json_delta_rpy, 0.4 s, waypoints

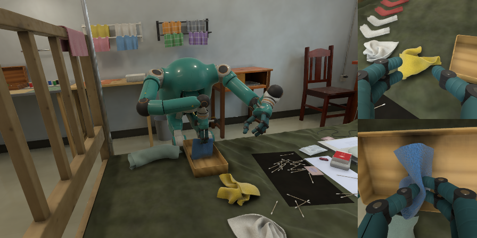R 467 -39 115, -16 1 -99, 99 -4 -16, 1, tips 0 -5 146, 12 13 147, -12 13 147. L 704 110 236, 34 -71 -62, -94 -24 -25, 42, tips 0 30 146, 12 -29 147, -12 -29 146. Base. Camera 1448 -365 597, -93 19 -32, 22 97 -6

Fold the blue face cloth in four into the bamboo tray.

{"right": {"position": {"x": 32.3, "y": -1.8, "z": -18.2}, "rotation": {"roll": 0.1, "pitch": 0.2, "yaw": 0.0}, "grip": 0.00, "thumb": {"thumb_x": 0.0, "thumb_y": 12.9, "thumb_z": -6.4}, "index": {"index_x": 0.0, "index_y": -10.7, "index_z": -4.3}, "middle": {"middle_x": 0.0, "middle_y": -10.5, "middle_z": -4.0}}, "left": {"position": {"x": -0.1, "y": -0.6, "z": -0.3}, "thumb": {"thumb_x": 0.0, "thumb_y": -0.1, "thumb_z": 0.0}, "index": {"index_x": 0.0, "index_y": -0.5, "index_z": 0.2}, "middle": {"middle_x": 0.0, "middle_y": -0.9, "middle_z": 0.2}}}
